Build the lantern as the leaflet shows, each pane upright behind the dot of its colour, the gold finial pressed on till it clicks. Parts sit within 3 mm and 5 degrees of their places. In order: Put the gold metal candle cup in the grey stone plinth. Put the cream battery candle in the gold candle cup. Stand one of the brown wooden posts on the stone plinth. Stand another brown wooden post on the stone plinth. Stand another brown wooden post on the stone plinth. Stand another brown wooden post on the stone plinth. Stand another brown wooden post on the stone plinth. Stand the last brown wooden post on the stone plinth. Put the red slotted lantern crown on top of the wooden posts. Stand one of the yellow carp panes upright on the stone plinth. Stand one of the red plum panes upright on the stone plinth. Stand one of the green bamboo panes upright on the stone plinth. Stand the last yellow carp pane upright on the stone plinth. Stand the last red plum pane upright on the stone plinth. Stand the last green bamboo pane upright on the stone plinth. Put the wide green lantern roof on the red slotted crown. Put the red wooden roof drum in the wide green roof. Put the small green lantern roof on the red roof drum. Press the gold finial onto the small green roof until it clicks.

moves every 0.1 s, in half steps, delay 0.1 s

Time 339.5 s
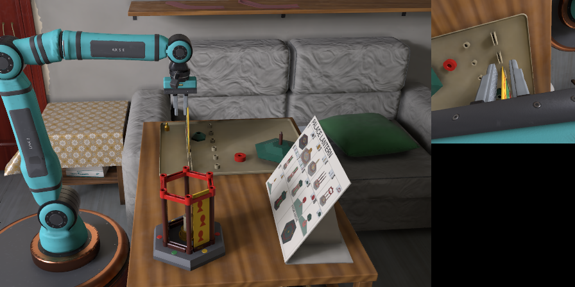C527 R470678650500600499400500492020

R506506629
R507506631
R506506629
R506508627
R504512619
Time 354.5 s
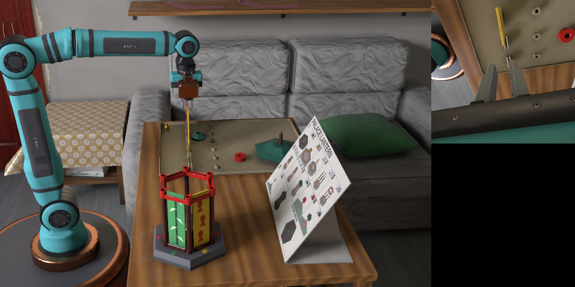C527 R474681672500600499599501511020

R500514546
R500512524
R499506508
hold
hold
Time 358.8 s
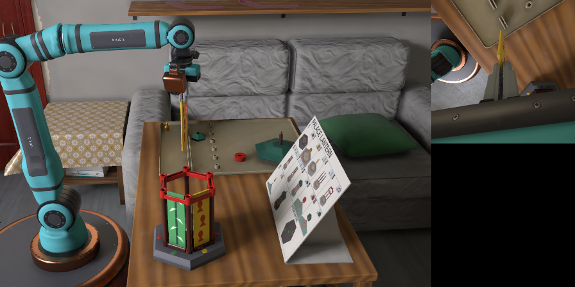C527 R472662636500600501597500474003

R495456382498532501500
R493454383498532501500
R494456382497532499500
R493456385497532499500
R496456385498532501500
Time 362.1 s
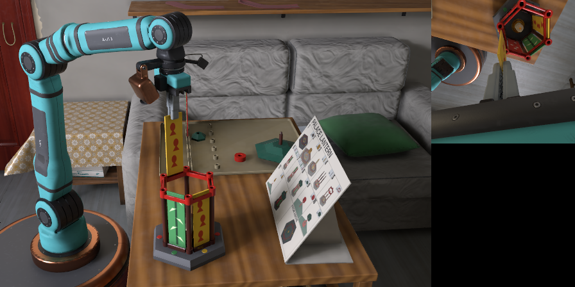C527 R471639554499600500557501418003

R498568503
R499586502
R498602503
R498608503
R498608503
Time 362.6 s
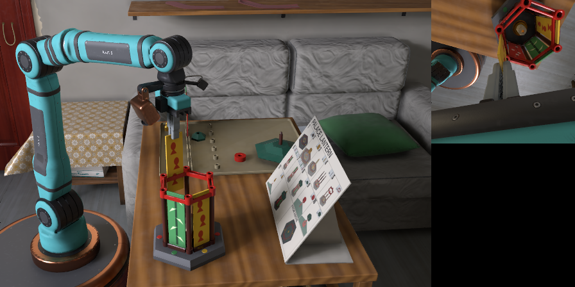C527 R471656554499600501557501418003

R498600503
R497580500
R499560502
R499542502
R498532503
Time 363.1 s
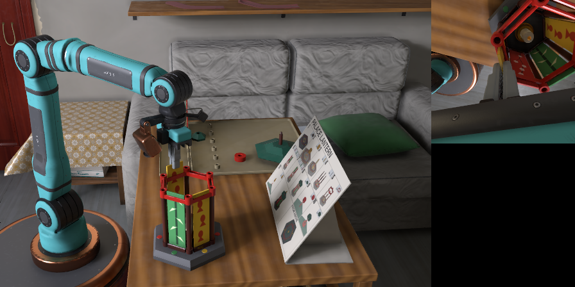C527 R471678554500600500557501418003

R498518503
hold
R499498502
hold
hold
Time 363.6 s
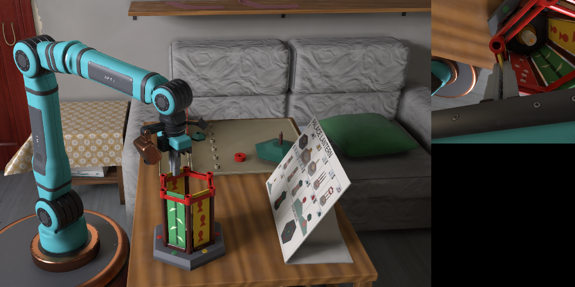C527 R471683554500600500557500418003

hold
R499496502500500500514
hold
hold
hold
R498494503
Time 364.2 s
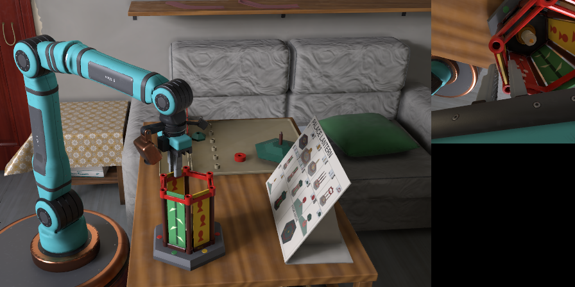C527 R471683554499600500557501418017

R498476506
R497456515
R498450545
R497458578500498500500
R498474608500490500500
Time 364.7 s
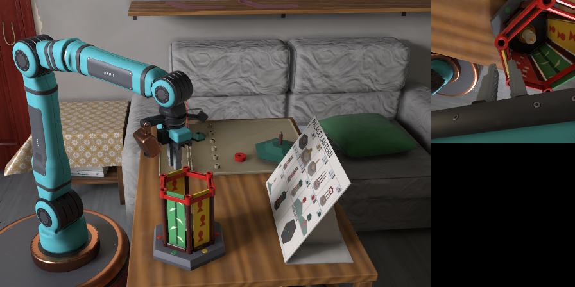C527 R471677557499600500557501418017

R497486623500480500500
R499496630500474500500
R500500632501472498500
R499504633501472498500
R497506632501472499503
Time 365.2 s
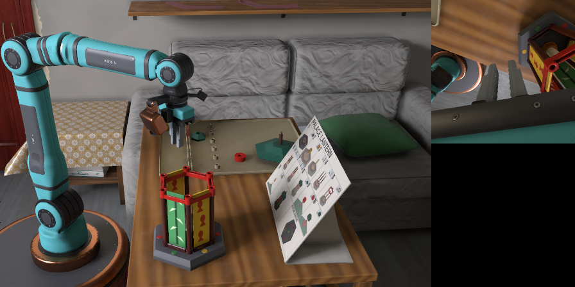C527 R471674584499600499568500427017

R497506631501474501500
R499506632503474500500
R500506632503472500500
R497506632502472499500
R498504632502472499500
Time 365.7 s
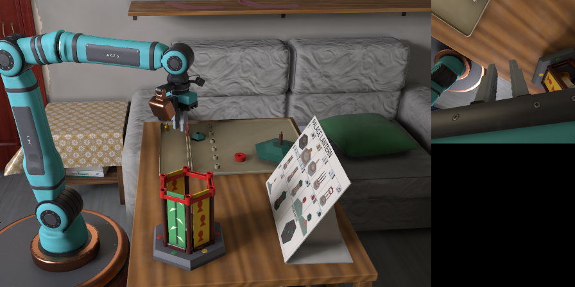C527 R471676615499600499583500444020

R498506630502474499500
R500506631503472501500
R497506631503472501500
R498506632502472499500
R498506632502474499500
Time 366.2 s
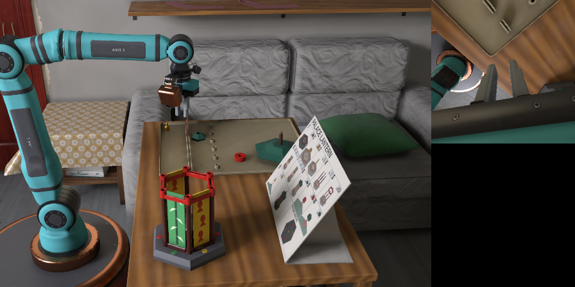C527 R471677645499600499593500463020

R499506632502474499500
R500506632502474499500
R499506632502472500500
R499506631502472500500
R499506632502472502500
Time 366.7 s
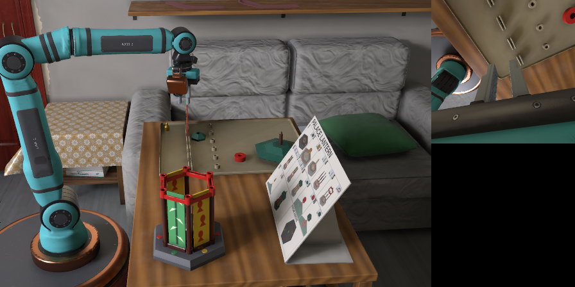C527 R471679676500600499599500484020

R499506631502474500500
R499510626502474500500
R498512620504476500500
R499516600504484500500
R498514578502492500500
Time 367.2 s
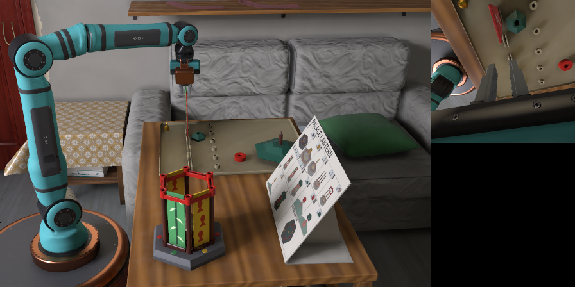C527 R471681705500600499600500505020

R498514548
R498512526
R499508510
hold
hold
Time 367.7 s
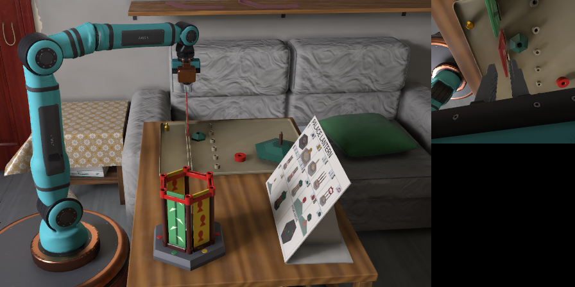C527 R471684717500600499600500509020

hold
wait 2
R496496496
R497496494
hold
R498498498
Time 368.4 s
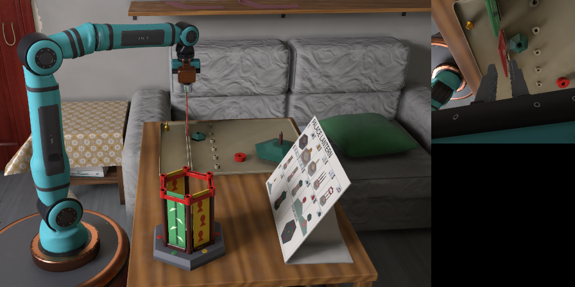C527 R471684717500600500600500508020

hold
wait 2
R498512498
R498524498
R498528498
R498520500
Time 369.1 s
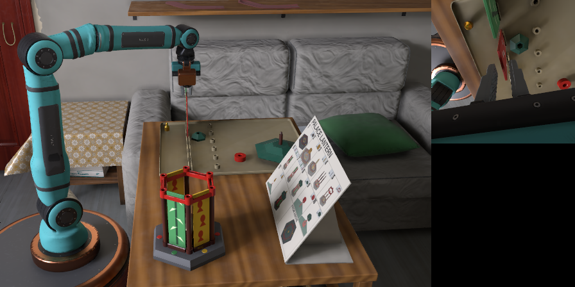C527 R471688717500600500600500508020

hold
hold
hold
R496498498500500500480
hold
hold
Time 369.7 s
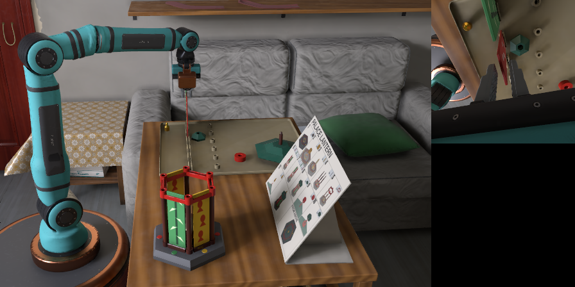C527 R471690717500600500600500508019

hold
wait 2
R498474498
R498448498
R499426490
R502420478
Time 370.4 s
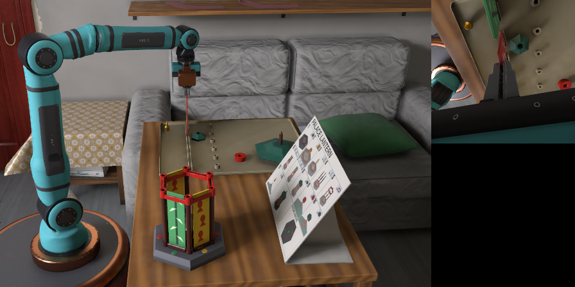C527 R471686717500600500600500508003

R506420450
R511422423
R513432399
R514444387
R516458381
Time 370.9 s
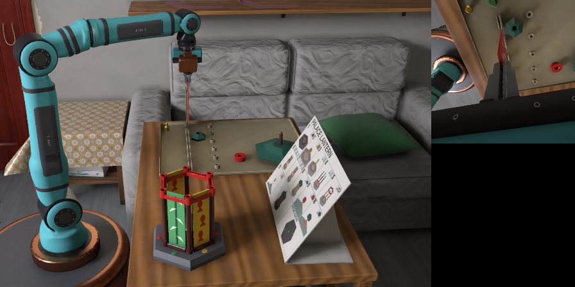C527 R473669704500600500600500509003

R516464379
R517468377
R517468377
R517470375
R517470375
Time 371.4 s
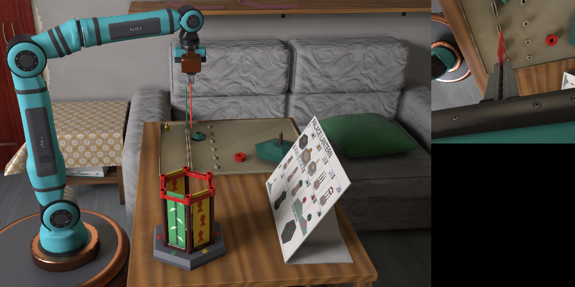C527 R477660676500600500600500509003

R517470377
R517468377
R517470377
R517470375
R517470377
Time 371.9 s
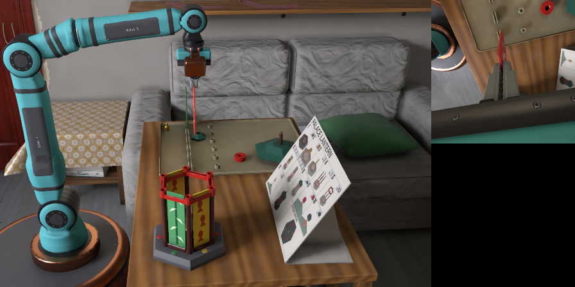C527 R482653648500600500600500509003

R517470377
R519470377
R519470377
R517470377
R517470377
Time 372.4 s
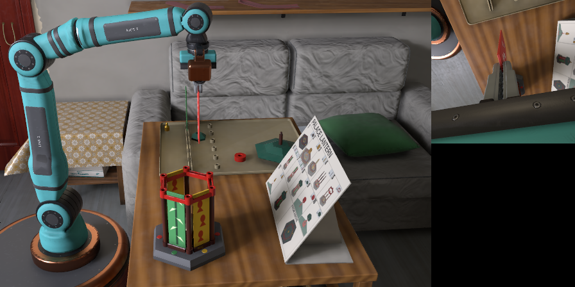C527 R486647619500600500600500509003

R518470377
R519470377
R519470377
R519470377
R516470377
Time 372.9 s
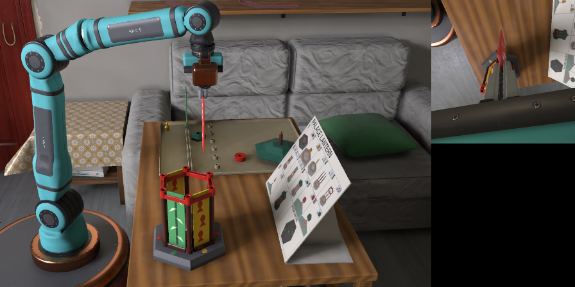C527 R491640591500600500600500508003

R518470377
R516472377
R518474379
R518480381
R517488389
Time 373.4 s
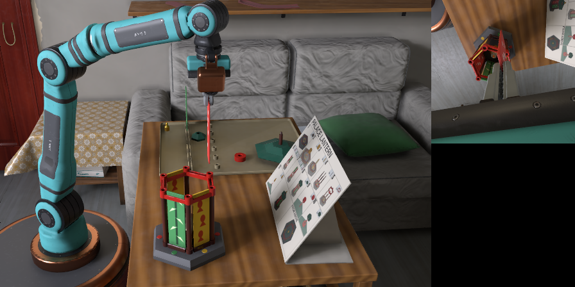C527 R495633562500600500600500508003

R512504411
R508516434
R503518464
R501514486
R498508500
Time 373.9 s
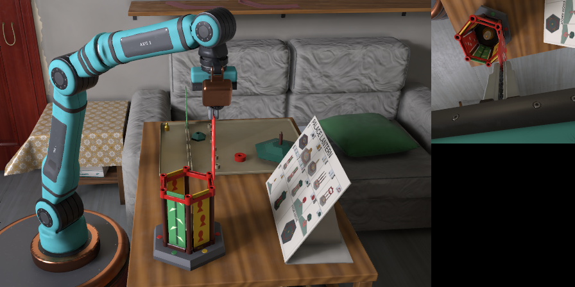C527 R498634542500600500600500508003

R498502502
hold
hold
hold
hold
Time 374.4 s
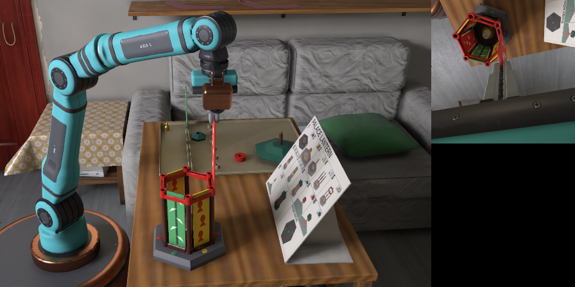C527 R498636541500600500600500508003

hold
R497496506
R499496508
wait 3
R498504502
R496512502
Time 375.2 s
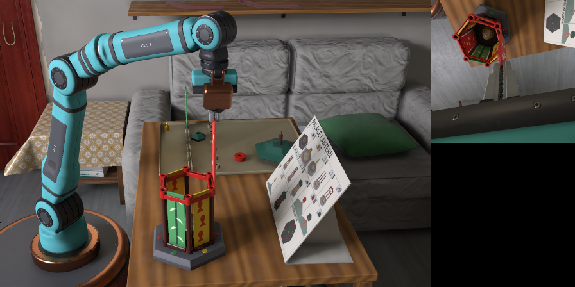C527 R498636542500600500600500508003

R490512501
R484506501
R486506503
R492512501
R498528502
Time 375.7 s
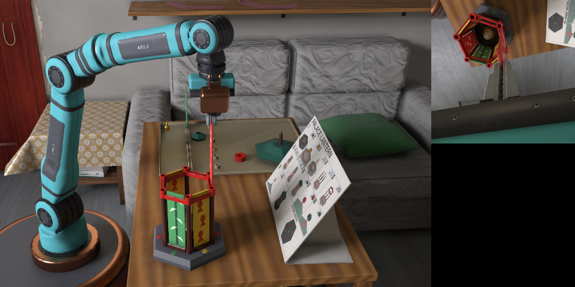C527 R496638542500600500600500508003

R500544502
R498566504
R498584504
R498600504
R498608502
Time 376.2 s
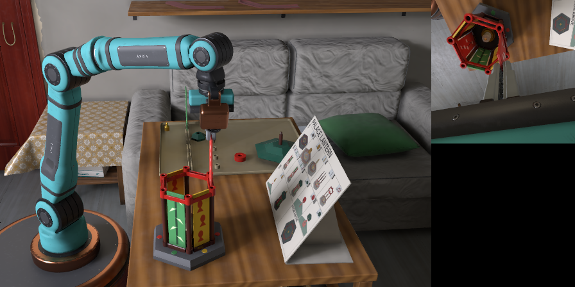C527 R496651542500600500600500509003

R498608502
R498600504
R498580504
R498562502
R498544502
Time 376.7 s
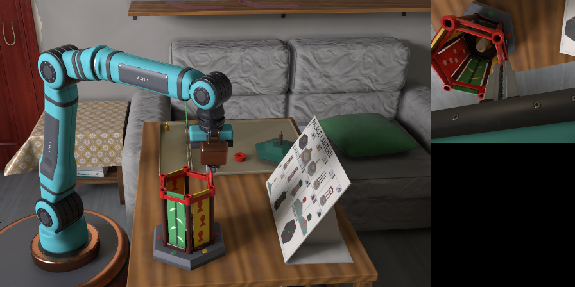C527 R496675542500600500600500509003

R498532502
hold
R500504502
hold
hold
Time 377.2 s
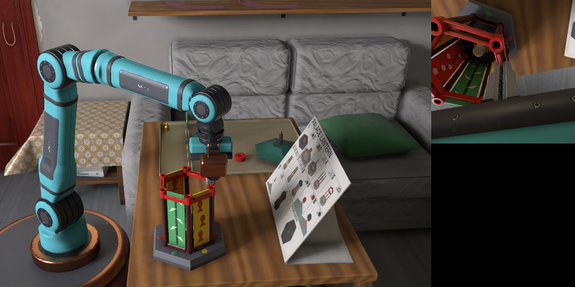C527 R496683542500600500600500508003

hold
R498496504500500498514
hold
hold
R498498502
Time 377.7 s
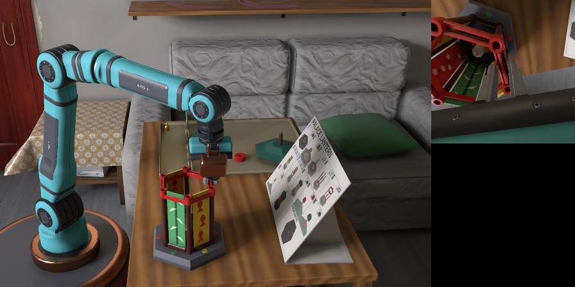C527 R496683542501600500600499508017

R498494502
R497476506
R497456516
R492450544
R488456573
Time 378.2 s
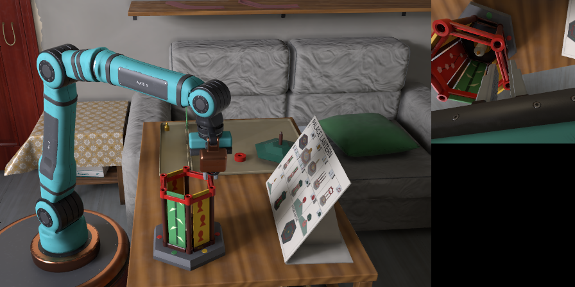C527 R496678543501600500600499508017

R485470603
R482482619500500502500
R481494627
R481500627
R481502627
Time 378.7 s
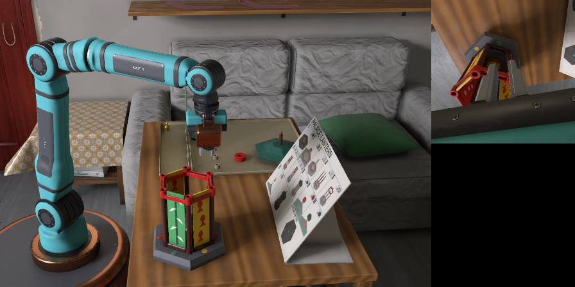C527 R493674568500600499600500508017

R481502627
R481504627
R481504629502500500503
R479504629
R479504627
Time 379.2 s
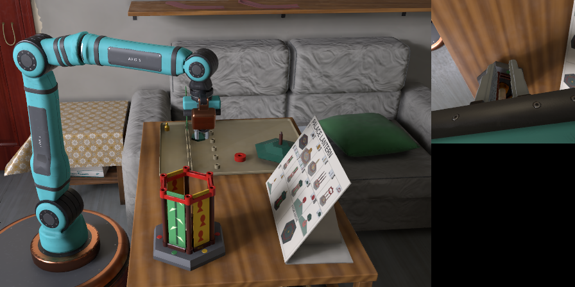C527 R489675598500600499600501508020

R481502627
R481504627
R481504627
R481504627
R481504627
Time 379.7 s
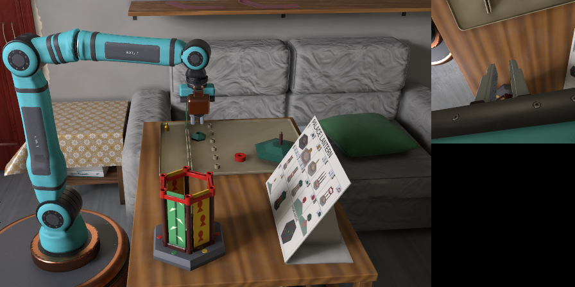C527 R484676627499600499600501508020

R481502627502500498500
R481504627
R481504627
R481504627
R481504627
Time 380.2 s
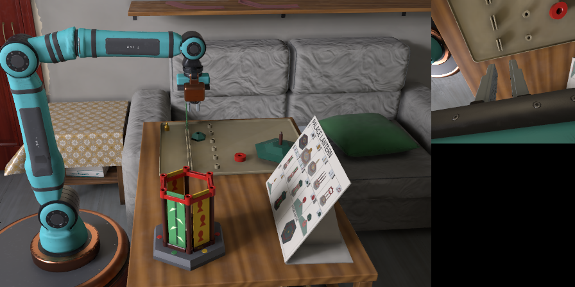C527 R480677657500600499600500508020

R481504627
R481504627
R481504627
R481504627
R481504627
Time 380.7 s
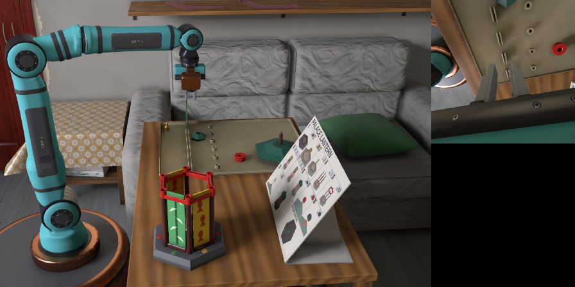C527 R476679686500600499600500508020

R481504627
R481504627
R482504625
R482508621
R484510615
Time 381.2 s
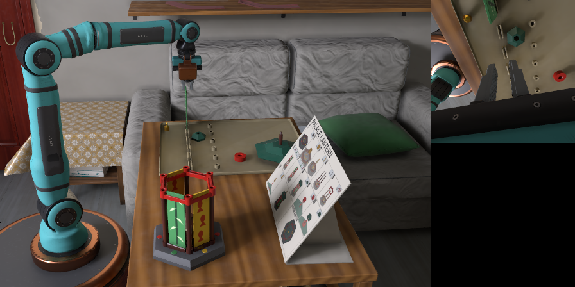C527 R472680716500600499600500508020

R486514595
R490514573
R492514546
R494510524
R497506510
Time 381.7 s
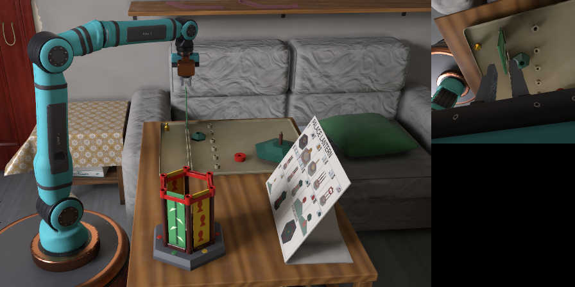C527 R470684734500600499600500508020

hold
hold
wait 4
R497496494
hold
hold
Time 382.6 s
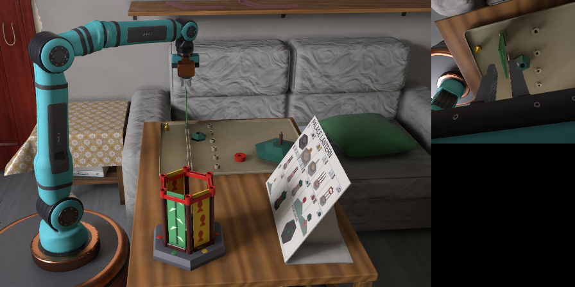C527 R470684735500600500600500508020

R498498498
hold
hold
R498512498
R498526498
R498528500
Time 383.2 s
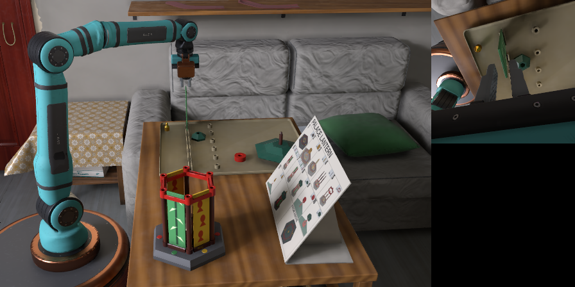C527 R470686734500600500600500508020

R498520500
hold
R498502498
hold
R498498498500500500480
hold
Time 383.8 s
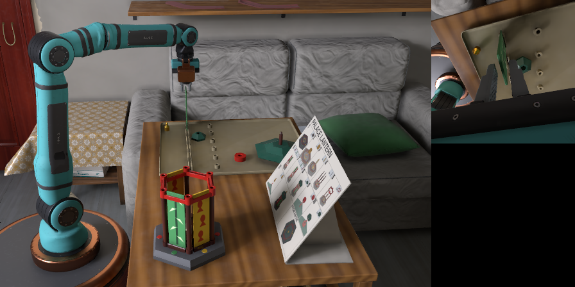C527 R470690734500600500600500508020

hold
hold
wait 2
R496474500
R496452498
R499440486
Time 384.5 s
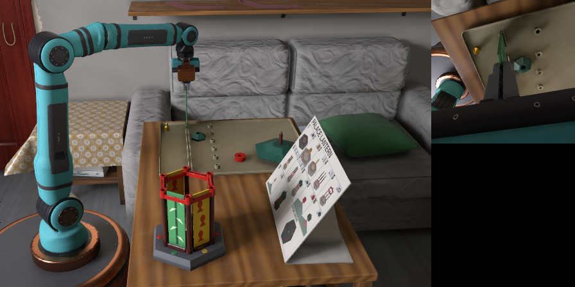C527 R470688734500600500600500508003

R501446470
R505454440500498500500
R505456412500494500500
R510458390500488500500
R510460382500482500500
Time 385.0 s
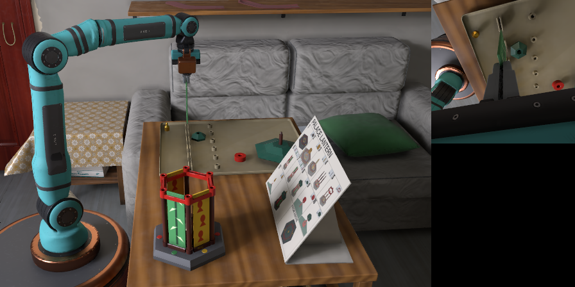C527 R471676722500600500599500511003

R510462380500478498500
R511464378498476498500
R509466378498476500500
R510468377498478500500
R509466376498478499500
